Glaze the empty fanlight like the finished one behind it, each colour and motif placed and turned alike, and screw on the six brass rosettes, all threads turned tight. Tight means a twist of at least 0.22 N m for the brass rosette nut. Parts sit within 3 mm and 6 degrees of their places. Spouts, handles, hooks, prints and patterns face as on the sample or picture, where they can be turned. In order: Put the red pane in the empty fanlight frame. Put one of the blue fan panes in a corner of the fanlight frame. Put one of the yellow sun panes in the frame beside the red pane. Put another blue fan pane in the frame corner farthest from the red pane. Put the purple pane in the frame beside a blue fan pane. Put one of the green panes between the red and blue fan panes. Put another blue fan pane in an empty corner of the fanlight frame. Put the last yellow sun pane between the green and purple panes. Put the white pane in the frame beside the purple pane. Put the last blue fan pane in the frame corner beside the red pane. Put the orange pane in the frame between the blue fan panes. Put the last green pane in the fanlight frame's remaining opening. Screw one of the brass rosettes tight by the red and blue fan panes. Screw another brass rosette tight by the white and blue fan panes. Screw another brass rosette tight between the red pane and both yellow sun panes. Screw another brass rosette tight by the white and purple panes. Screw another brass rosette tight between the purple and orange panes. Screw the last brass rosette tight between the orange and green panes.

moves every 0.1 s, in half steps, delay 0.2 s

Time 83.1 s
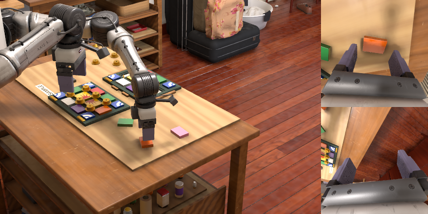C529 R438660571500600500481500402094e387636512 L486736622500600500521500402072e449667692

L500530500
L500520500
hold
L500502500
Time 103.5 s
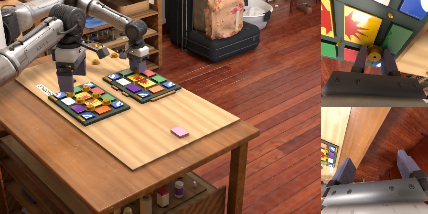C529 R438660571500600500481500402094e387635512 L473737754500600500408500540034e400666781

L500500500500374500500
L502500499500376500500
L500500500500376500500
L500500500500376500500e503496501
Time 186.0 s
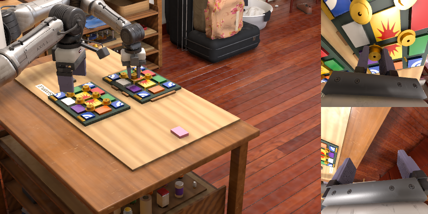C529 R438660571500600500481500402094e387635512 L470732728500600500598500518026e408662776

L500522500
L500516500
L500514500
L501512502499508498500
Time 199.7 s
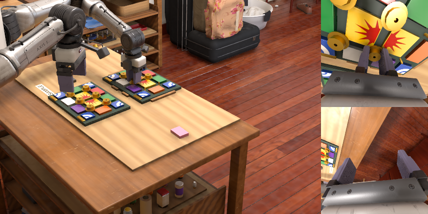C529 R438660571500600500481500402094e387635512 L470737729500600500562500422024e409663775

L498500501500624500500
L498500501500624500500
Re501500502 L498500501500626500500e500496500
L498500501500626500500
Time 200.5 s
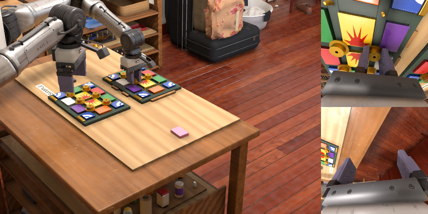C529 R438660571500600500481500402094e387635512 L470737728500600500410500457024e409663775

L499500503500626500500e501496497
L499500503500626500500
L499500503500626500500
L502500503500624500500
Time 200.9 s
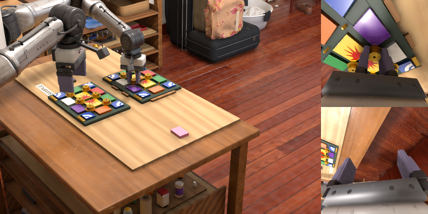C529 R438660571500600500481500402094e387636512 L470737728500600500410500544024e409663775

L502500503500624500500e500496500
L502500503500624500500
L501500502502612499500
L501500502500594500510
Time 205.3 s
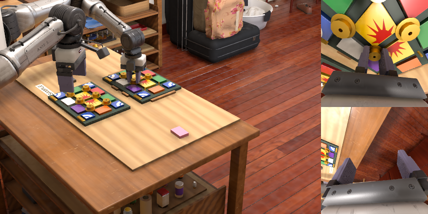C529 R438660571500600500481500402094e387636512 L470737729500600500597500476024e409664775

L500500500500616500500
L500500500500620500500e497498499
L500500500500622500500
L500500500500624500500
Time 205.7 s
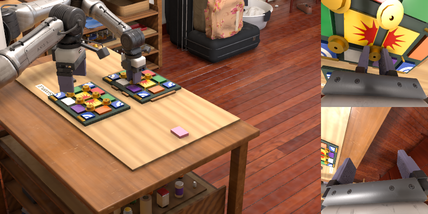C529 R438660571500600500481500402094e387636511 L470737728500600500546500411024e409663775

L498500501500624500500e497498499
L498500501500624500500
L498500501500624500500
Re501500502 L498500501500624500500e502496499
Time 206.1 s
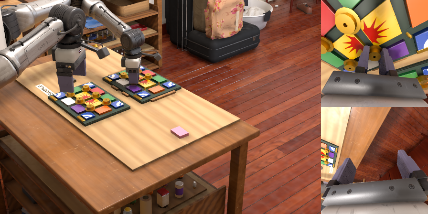C529 R438660571500600500481500402094e387636512 L470737728500600500470500404024e409663775

L499500503500624500500
L499500503500624500500
L499500503500624500500
L499500503501624502500e500498500
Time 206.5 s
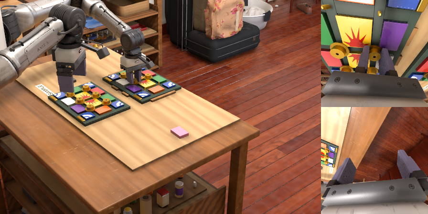C529 R438660571500600500481500402094e387636512 L470737728500600500404500474024e409663775

L499500503500624500500
L501500502500624500500
L501500502500626500500e501496497
L501500502500624500500
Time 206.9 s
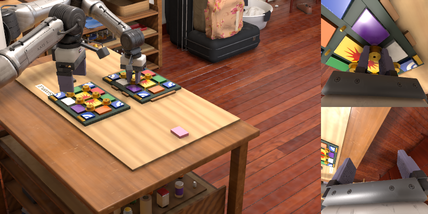C529 R438660571500600500481500402094e387636511 L470737728500600500418500557025e409663775

L500500500500616500500
L498500501500598500500
L498500501500560500500
hold
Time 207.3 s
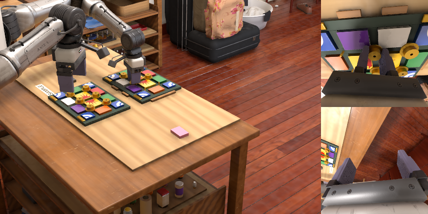C529 R438660571500600500481500402094e387636512 L470737728499600500479500598025e409663775

hold
hold
L501500502500550500500e500496500
L501500502500590500500
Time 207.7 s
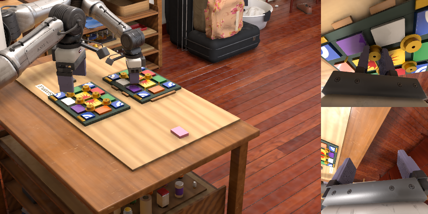C529 R438660571500600500481500402094e387636512 L470737728500600500483500599025e409663775

L500500500500574500500
L498500501500532500500
hold
hold
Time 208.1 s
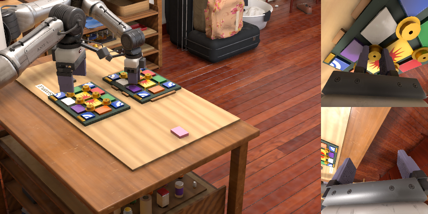C529 R438660571500600500481500402094e387636512 L470737728500600500527500596026e409663775

L499500503500500500510
L499500503500500500507
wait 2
L500500500
hold
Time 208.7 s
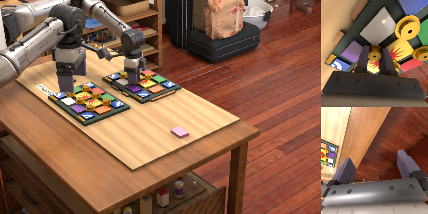C529 R438660571500600500481500402094e387636512 L470737729500600500527500596033e409663775

L501496497500500500509
L498480501500498500500
L490464506500492500500
L460460526500464500500
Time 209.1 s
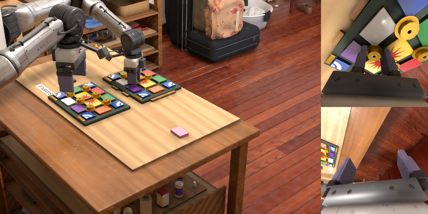C529 R438660571500600500481500402094e387636512 L470736728500600500526500596033e409663775

L428466546500434500500
L402482563500414500500
L394494568500404500500
L392500569500400500500
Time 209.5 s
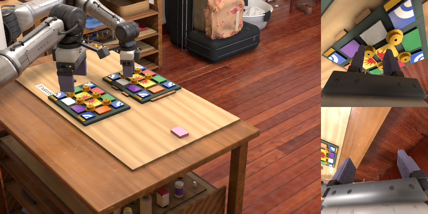C529 R438660571500600500481500402094e387636512 L460729735500600500495500600042e393664784

L394502568500400500500e362532534
L393500566501400502500e359542524
L391502567499400503500e357542511
L391502567499400503500e352538500
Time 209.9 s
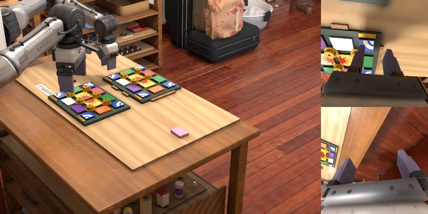C529 R438660571500600500481500402094e387636512 L438729749501600500430501572042e364671792

L392500569500400500500e353536485
L392500569500400500500e354534472
L392500569501402502500e362528463
L396502567501404502500e371524454
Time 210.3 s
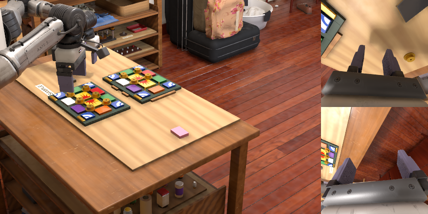C529 R438660571500600500481500402094e387636512 L415729763501600500400501508042e333679789

L404506562501412502500e390520451
L431516544500436500500e423512461
L461522525500464500500e459510477
L486516511500484500500
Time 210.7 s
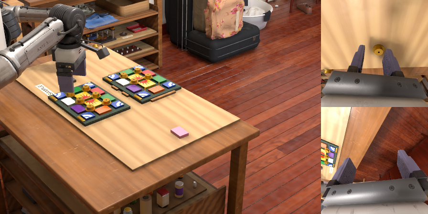C529 R438660571500600500481500402094e387636512 L394730776500600500417500445042e311683779

L498506504
hold
hold
L502516499501502502500
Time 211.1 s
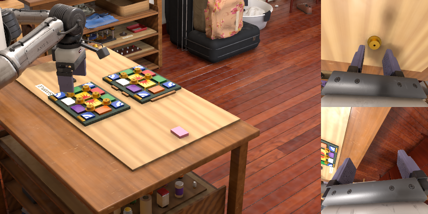C529 R438660571500600500481500402094e387636512 L390732778501600500424500436042e308684778

L502534499
L502540499e504510500
L500536500500500500475e501514497
L500528500
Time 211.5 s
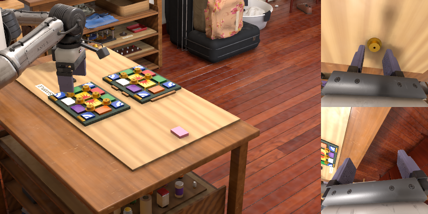C529 R438660571500600500481500402094e387636512 L391737778500600500423500436042e309685778

L500520500
L500510500
hold
hold
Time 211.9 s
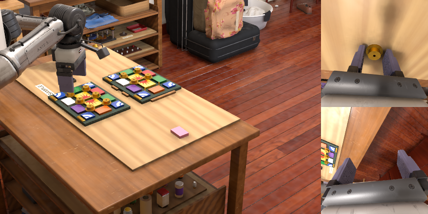C529 R438660571500600500481500402094e387636512 L391742778500600500423500436033e310686778

L500500500
hold
hold
L500484500500500500490
L502466499500498500500
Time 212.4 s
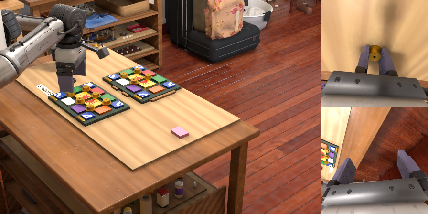C529 R438660571500600500481500402094e387636512 L391742778500600500423500436024e310686778

L513442491500488500500e512494507
L531428478500476500500e531498516
L563446455500452500500e565504532
L590478437500430500500e604506543
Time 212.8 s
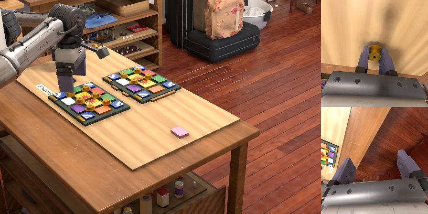C529 R438660571500600500481500402094e387636512 L393732776500600500429500430024e312685779

L604496429500420500500e625504543
L604498429500418500500e629492538
L603500427499416498500e635478530
L601500428499416498500
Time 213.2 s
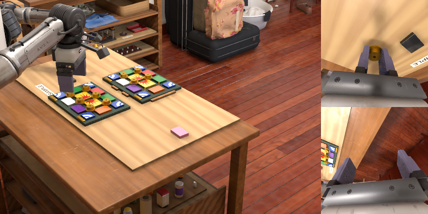C529 R438660571500600500481500402094e387636512 L413729762499600501474500403024e336684788

L603498427499416498500e646434513
L603500427499416498500e652420500
L602502425500418500500
L603500424499418498500
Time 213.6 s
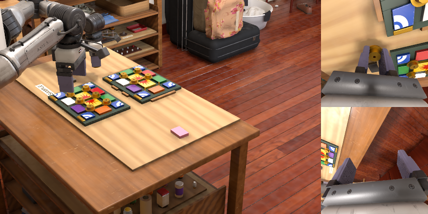C529 R438660571500600500481500402094e387636512 L435729748500600501534501406024e367672791

L604500426499416498500
L603500427499416498500e627458447
L603500427499416498500e621460437
L603500427499416498500e612470430
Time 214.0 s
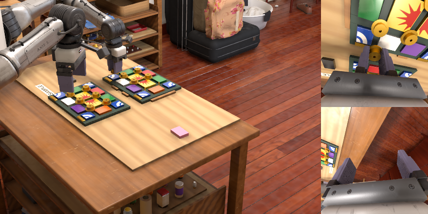C529 R438660571500600500481500402094e387636512 L456729732499600501581501441024e396662783

L599500429499420498500e602480425
L591504434499426498500e587488428
L567510452499446498500e561498444
L539518472500466500500e537504465
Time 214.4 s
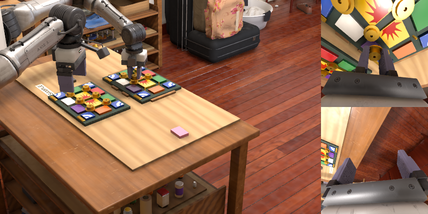C529 R438660571500600500481500402094e387636512 L479729716500600500600500499024e418657768

L518516491500484500500e519502481
hold
hold
hold
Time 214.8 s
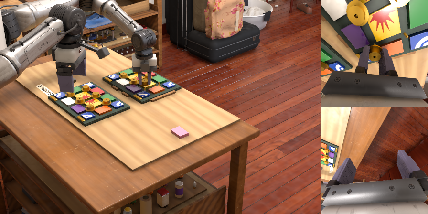C529 R438660571500600500481500402094e387636512 L482732714500600500600500509024e423657763

L500510500
L500520500
L500522500
L500516500
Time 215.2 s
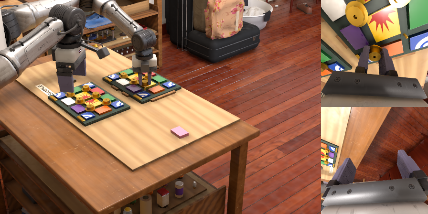C529 R438660571500600500481500402094e387636512 L482734714500600500600500509024e423658762

L500512500
L500510500500508500500
L500506500500544500500
L500502500500584500500
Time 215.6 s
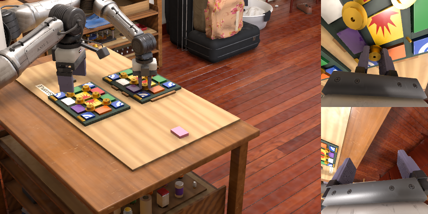C529 R438660571500600500481500402094e387636512 L482737714500600500600500507024e424659762

L500502500500608500500e500500500
L500502500500616500500
L500502500500620500500
L500502500500622500500e500502500
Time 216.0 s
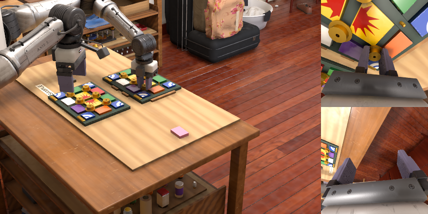C529 R438660571500600500481500402094e387636512 L482737714500600500581500441024e424660762

L500502500500622500500
L500502500500622500500
L500502500500622500500e500500500
L498502501500622500500
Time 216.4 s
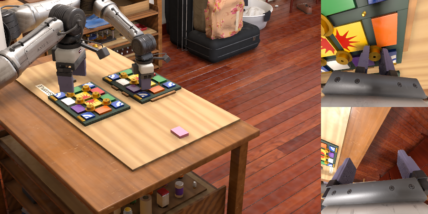C529 R438660571500600500481500402094e387636512 L482737714500600500496500400024e423661763

L498502501500620500500
L499502503500620500500e500500500
L501502502500622500500
L501500502500622500500
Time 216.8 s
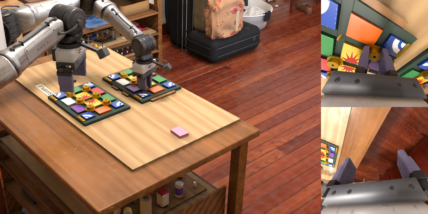C529 R438660571500600500481500402094e387636512 L482737714500600500429500430024e423660763

L501500502500620500500
L501500502500620500500e500502500
L501500502500620500500
L501500502500622500500e500500500
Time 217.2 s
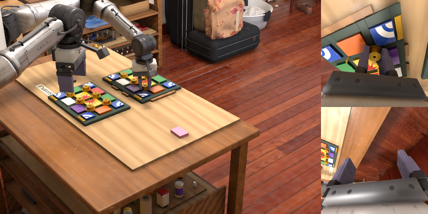C529 R438660571500600500481500402094e387636512 L482737714500600500402500520024e423661763

L501500502500622500500
L501500502500622500500e498498501
L501500502500620500500
L501500502500618500500
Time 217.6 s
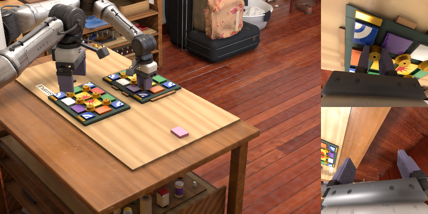C529 R438660571500600500481500402094e387636512 L482737714500600500443500582024e423662763

L501500502500608500500e498496501
L501500502500594500510
L501500502500556500509
L501500502500522500500
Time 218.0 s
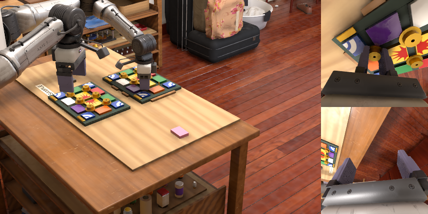C529 R438660571500600500481500402094e387636512 L482737714500600500517500599024e423661763

hold
hold
hold
hold
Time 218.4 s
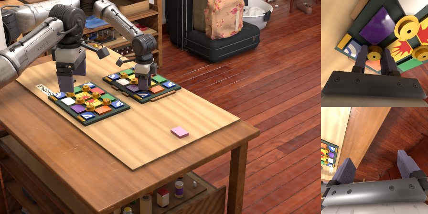C529 R438660571500600500481500402094e387636512 L482737714500600500527500596033e423662763

hold
hold
L500500500500454500500
L500500500500408500500
L500500500500384500500e498496501
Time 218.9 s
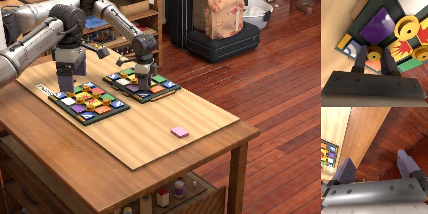C529 R438660571500600500481500402094e387636512 L482737714500600500524500597033e423662763

L500500500500380500500
L500500500500376500500e500496500
L500502500500374500500
L500500500500374500500e500496500
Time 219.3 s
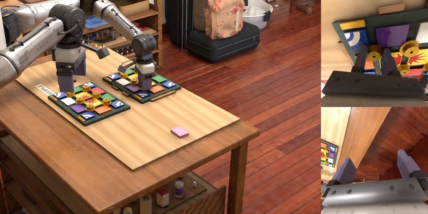C529 R438660571500600500481500402094e387636512 L482737714500600500445500583033e423662763

L500500500500376500500
L500500500500376500500e504494495
L500502500500374500500
L499498498500374500500
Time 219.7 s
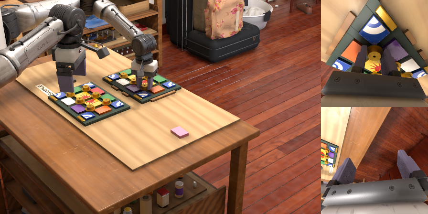C529 R438660571500600500481500402094e387636511 L482737714500600500400500497033e423661763

L500498500500376500500e500498500
L500500500501376502500
L500500500500374500500e504492495
L500502500500374500500
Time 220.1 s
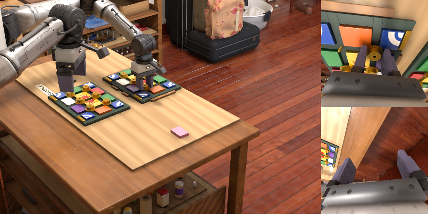C529 R438660571500600500481500402094e387636512 L482737714500600500431500427033e423661763

L500500500500376500500
L500500500500376500500
L500500500500374500500e500498500
L500500500500374500500
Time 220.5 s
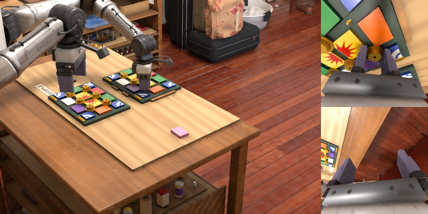C529 R438660571500600500481500402094e387636512 L482737714500600500514500401033e423661763

L500498500500376500500e500496500
L500500500500376500500
L500500500500376500500e502490496
L500502500500388500500
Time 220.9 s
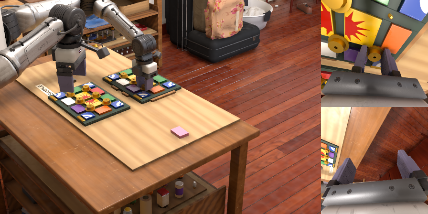C529 R438660571500600500481500402094e387636512 L482737714500600500591500460033e424660762

L500498500500406500483
L500498500500442500500
L500500500
hold
